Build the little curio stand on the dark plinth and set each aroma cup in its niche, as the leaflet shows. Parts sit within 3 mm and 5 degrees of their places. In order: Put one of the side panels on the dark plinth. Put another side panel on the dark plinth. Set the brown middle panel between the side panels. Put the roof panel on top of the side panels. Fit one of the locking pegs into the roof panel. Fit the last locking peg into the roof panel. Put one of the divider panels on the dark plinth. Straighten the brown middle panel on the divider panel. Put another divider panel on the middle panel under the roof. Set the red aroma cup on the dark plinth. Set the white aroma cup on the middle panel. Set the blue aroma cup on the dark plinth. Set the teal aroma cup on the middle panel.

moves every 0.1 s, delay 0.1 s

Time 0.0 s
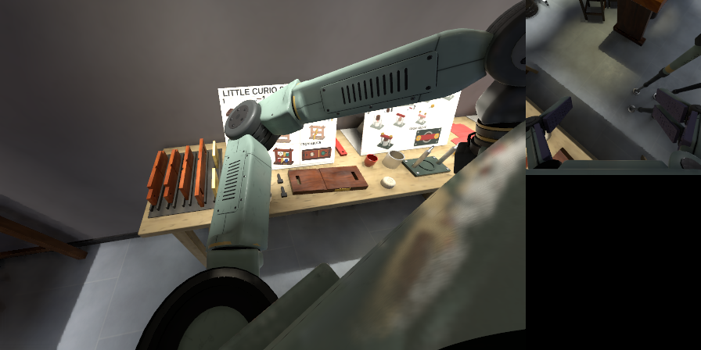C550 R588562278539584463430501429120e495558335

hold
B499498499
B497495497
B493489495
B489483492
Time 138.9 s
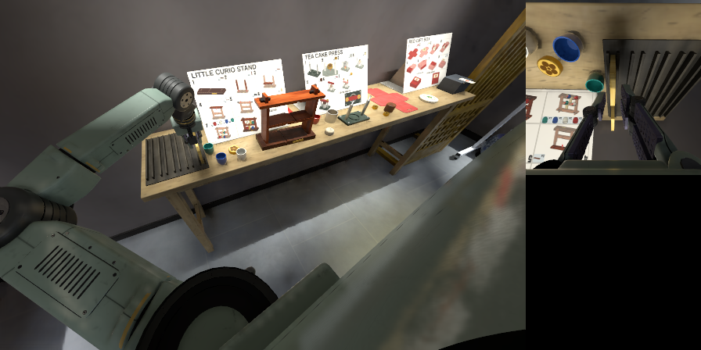C550 R436607386483591539408500460025e408564281

R497518508
R497516507
R498512505
R499508503
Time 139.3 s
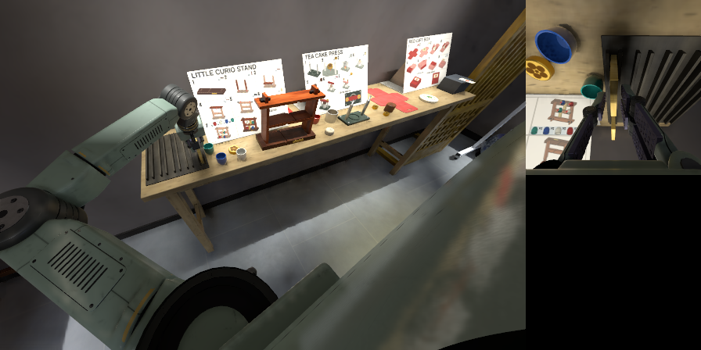C550 R435614389483591539408500460025e409567283

hold
hold
hold
hold
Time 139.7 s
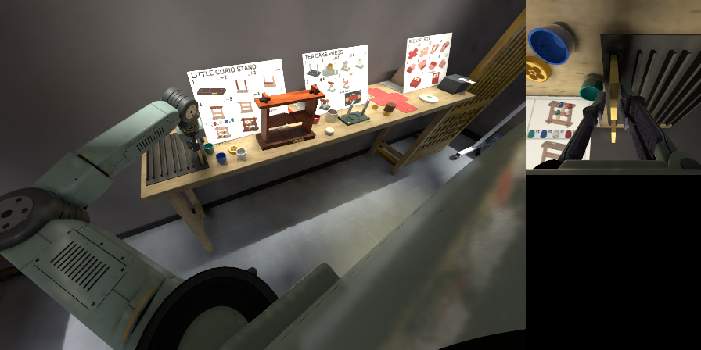C550 R435615389483591539408500460025e409568283

hold
R500500500500500500476
hold
hold
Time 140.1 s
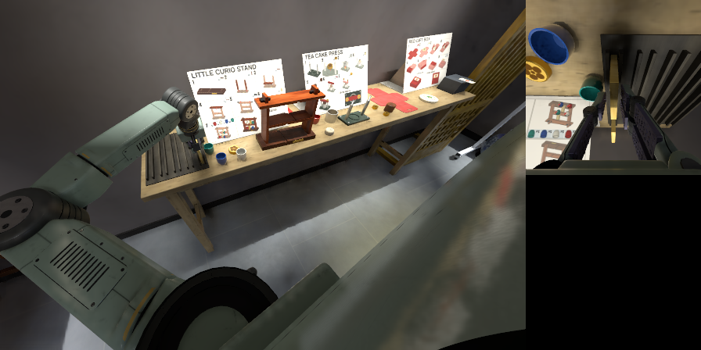C550 R435615389483591539408500460019e409568283

hold
hold
hold
hold
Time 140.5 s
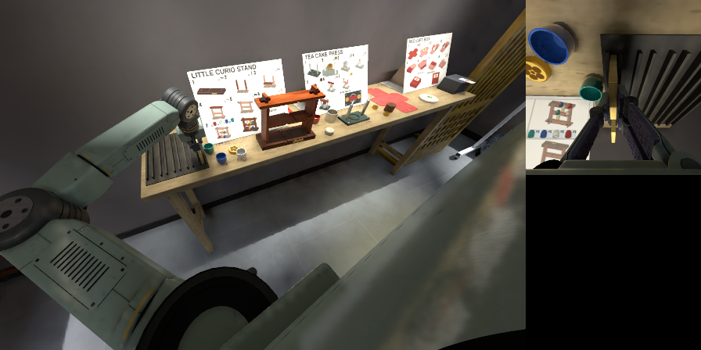C550 R435615389483591539408500460010e409568283

hold
hold
hold
R500489500e501499502
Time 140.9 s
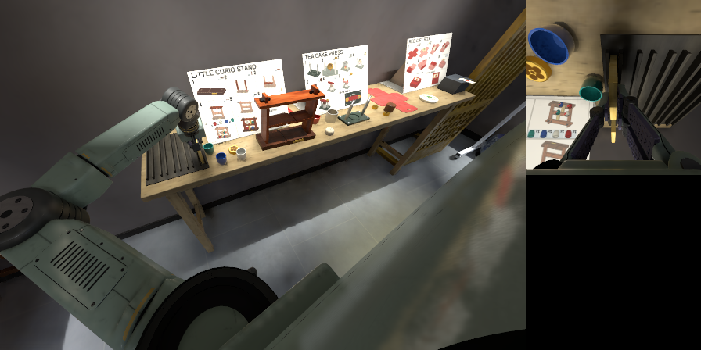C550 R435615389483591539408500460009e409568283

R500476500
R503464499500497498500
R508459497501492497500
R517468493503484494500
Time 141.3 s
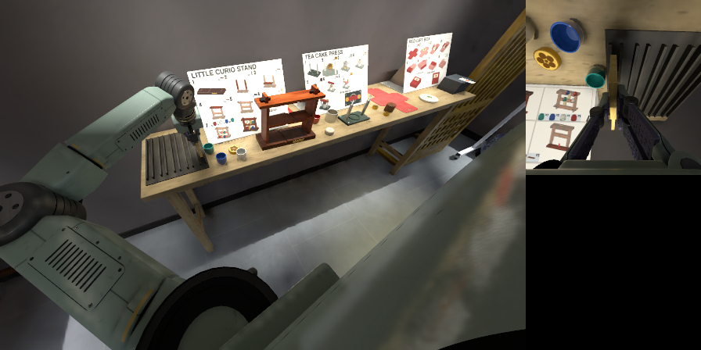C550 R436601389483591539411503455009e410562284

R525479491504478491500
R528485490504475490500
R529486490504474490500
R530487490505473490500
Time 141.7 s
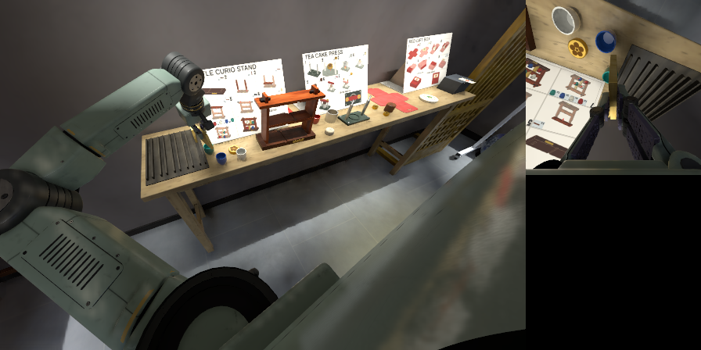C550 R448593384482591538433518428009e412557286

R529488490505473490500
R529488491505474489500
R530490492505474489500e509495513
R530491492504474490500e510495515
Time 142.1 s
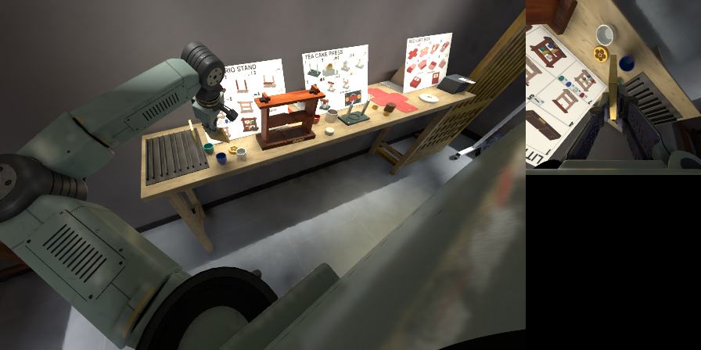C550 R461588380481591538470532410009e415553290

R530492493505473491500
R530494494505473492500
R530495495506473491500
R530496496506474492500
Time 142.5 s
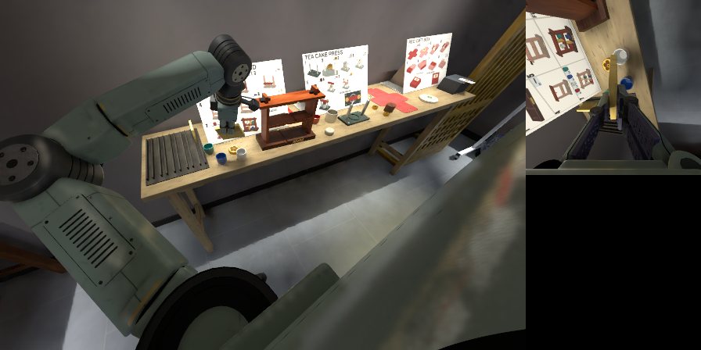C550 R474585377478590537512540409009e421550297

R531498496506474492500
R531500497507474492500
R531501499508473492500
R531502500509474493500e522497521
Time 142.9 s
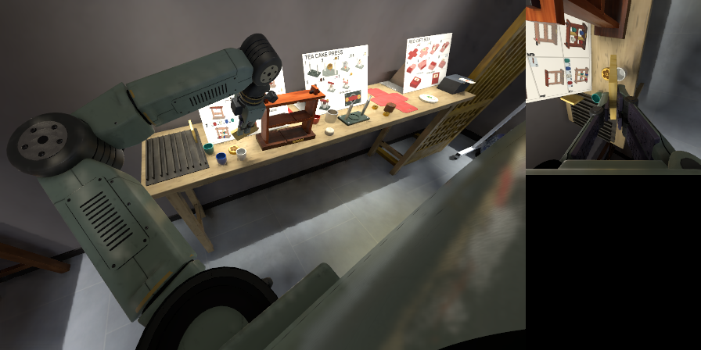C550 R487585376474589537550545426009e429546305

R532504500510474494500
R532507501510475494500
R531508503512475493500
R531511505513475493500
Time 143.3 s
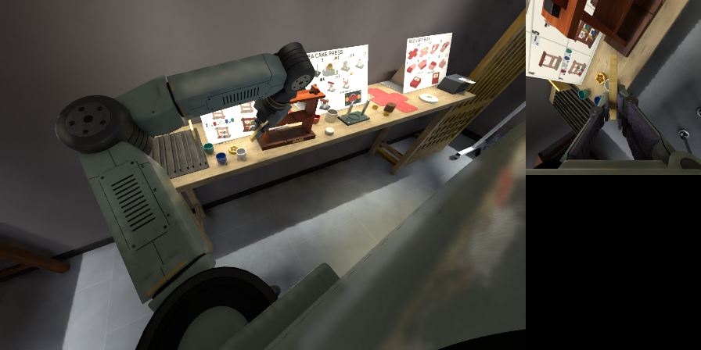C550 R501588377467586539578548460009e440545314

R531513506514476494500
R532515507516478494500
R532516507517479493500
R531519509518480492500
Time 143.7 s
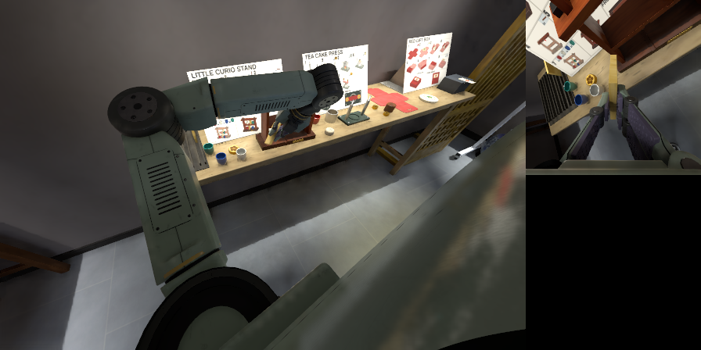C550 R515594380460580546589545500009e454546323

R530521511520481492500e530517519
R531523512522483491500e530517517
R530524513522485490500e531505512
R528525514522487489500e530505510
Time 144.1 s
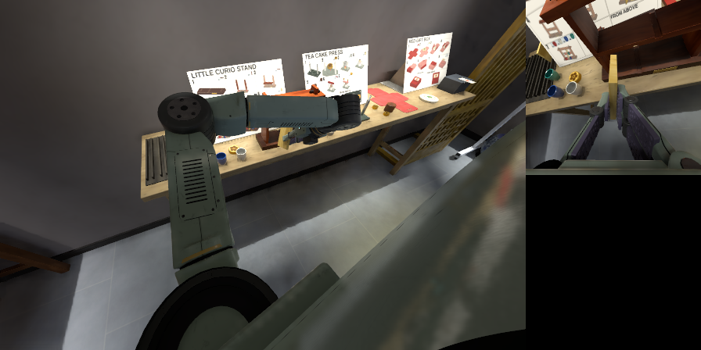C550 R528604385456569558590527535009e468551330

R525524515522489489500
R516520518516492491500
R507515521510496494500
R500508518505498497500
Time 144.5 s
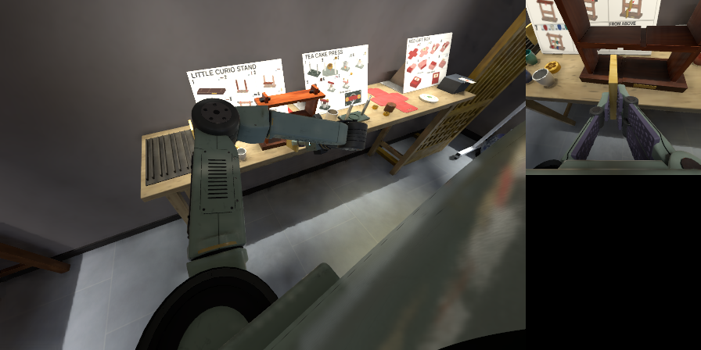C550 R536613393456559568586505551009e476557333

R497503512
R498501506
hold
hold
